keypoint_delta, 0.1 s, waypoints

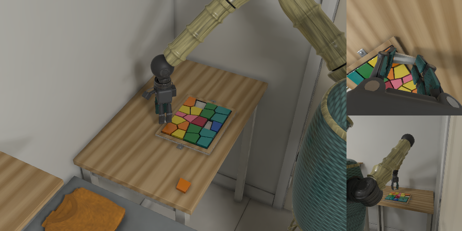R -47 1106 1263, -1 100 0, -24 0 97, 51. Base. Camera 1173, 0 66 75, 100 1 0

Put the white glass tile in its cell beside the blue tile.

R588503496478500503527500497 B500500500
